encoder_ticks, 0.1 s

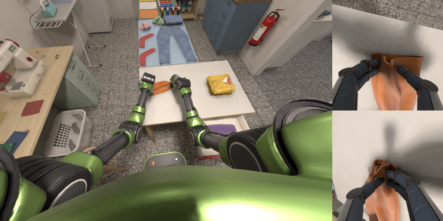R joints -3 15 85 17 -39 161, 703 -158 842, 37 9 -93, -89 -24 -38, 1, tips 0 -14 146, 12 3 147, -12 5 147. L joints -21 28 72 -19 -61 -152, 680 31 840, 4 0 -100, 100 7 4, 39, tips 0 29 146, 12 -27 147, -12 -27 146. Torso joints 613. Base. Head -9 63. Camera 95 -10 1599, 45 -7 -89, -15 -99 0
2014,2217,3013,2237,1605,3881,1,0,-14,146,12,3,147,-12,5,147,1813,2366,2863,1834,1355,319,39,0,29,146,12,-27,147,-12,-27,146,613,0,0,2048,1949,2765

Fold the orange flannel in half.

2015,2223,3012,2235,1589,3888,0,0,16,129,12,-18,135,-12,-18,134,1813,2366,2857,1834,1359,321,40,0,29,146,12,-28,146,-12,-28,148,613,0,0,2048,1949,2765
